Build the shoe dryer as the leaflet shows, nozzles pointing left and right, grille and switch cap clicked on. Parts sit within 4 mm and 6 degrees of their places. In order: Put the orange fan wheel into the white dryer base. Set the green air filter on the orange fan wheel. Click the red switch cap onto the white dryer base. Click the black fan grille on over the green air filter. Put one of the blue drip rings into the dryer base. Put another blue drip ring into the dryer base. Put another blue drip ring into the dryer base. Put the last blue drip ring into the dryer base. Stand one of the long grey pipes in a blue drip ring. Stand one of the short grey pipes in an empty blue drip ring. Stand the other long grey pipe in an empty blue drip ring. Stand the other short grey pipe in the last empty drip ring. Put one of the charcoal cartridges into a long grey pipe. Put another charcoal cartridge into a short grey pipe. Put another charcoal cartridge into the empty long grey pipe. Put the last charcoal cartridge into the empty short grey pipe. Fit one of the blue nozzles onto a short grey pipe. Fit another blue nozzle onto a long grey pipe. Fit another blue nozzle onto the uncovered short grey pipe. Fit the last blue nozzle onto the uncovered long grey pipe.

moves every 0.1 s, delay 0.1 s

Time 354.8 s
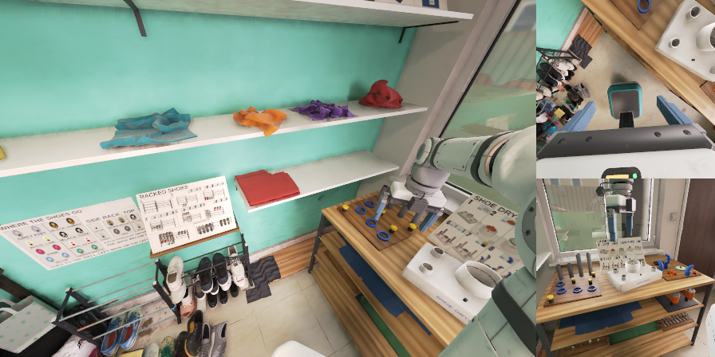C534 R599603348500600500594500465110e559518268 E522535

B537514493
B542513495
B543513496
B541513496
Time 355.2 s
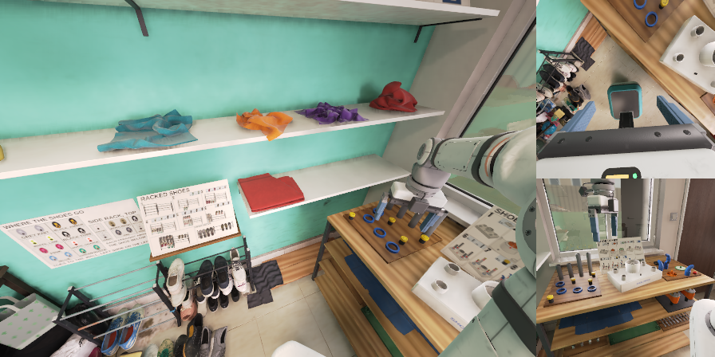C534 R599603348500600500594500465110e559518268 E522535

B536513495
B528513493
B517513489
B507514483
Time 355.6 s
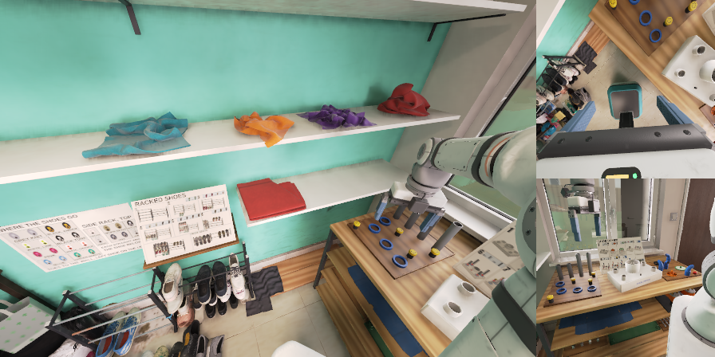C534 R599604347500600499594500465110e559518267 E522535

B504514475
B505513468
B508513454
B511513439
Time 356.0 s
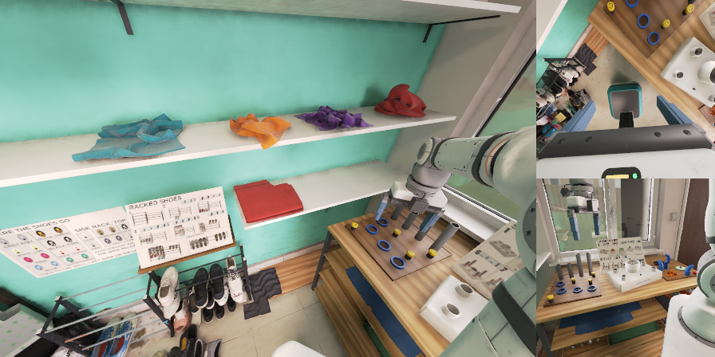C534 R599603348500600500594500465110e559518268 E522535

R500500499 B513512421
R502500499 B515511405
B517510390
B518508377
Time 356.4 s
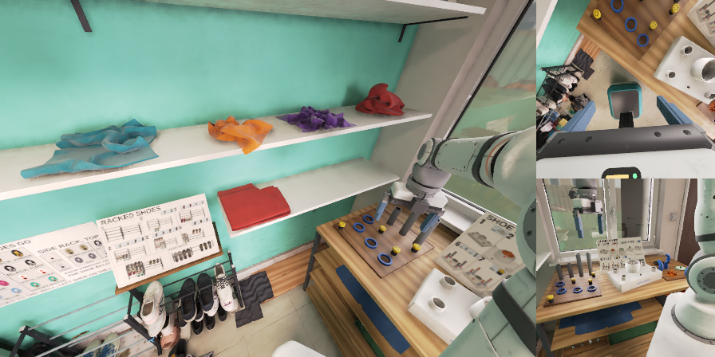C534 R599603347500600500594500465110e559518267 E522535

R501500500500501500500 B520507369
B521505366
B522503361
R502501500 B522502360
